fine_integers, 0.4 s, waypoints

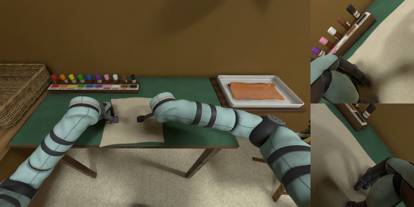R 539 -8 12, 1 0 -100, 100 8 1, 25, tips 13 17 104, 18 47 103, 3 62 104. L 527 197 13, 2 0 -100, -100 -7 -2, 30, tips 13 -15 104, 18 -50 105, 3 -66 105. Base. Head 0 34. Camera 213 1 471, 65 0 -76, 0 -100 0
53897,-797,1216,21288,22956,74,2528,1291,1670,10393,1760,4698,10281,347,6218,10408,52717,19653,1260,-22945,21298,-207,3026,1296,-1518,10389,1779,-5040,10531,320,-6568,10501,0,0,0,15,5993

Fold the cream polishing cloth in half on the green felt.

54178,-863,767,21267,22898,113,0,1427,3802,9917,1658,3922,10093,354,5403,10306,52815,19615,979,-22960,21327,-152,2026,1224,-2240,10439,1768,-4988,10517,317,-5937,10539,3,10,2,19,5993
